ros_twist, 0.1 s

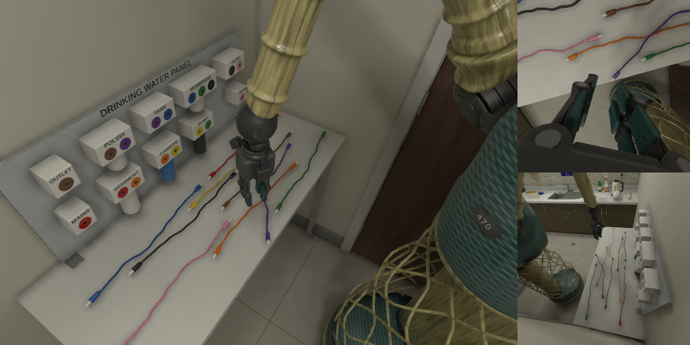R 565 -282 236, 0 0 -100, -98 -22 0, 30. Base. Camera 683 231 867, -17 -67 -72, -98 20 4

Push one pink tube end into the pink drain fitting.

twist: {linear: {x: 0.123, y: -0.058, z: 0.053}, angular: {x: 0.02, y: 0.05, z: -1.57}}
gripper: {position: 0.030}
cmd_vel: {linear: {x: 0.000, y: 0.000}, angular: {z: 0.00}}
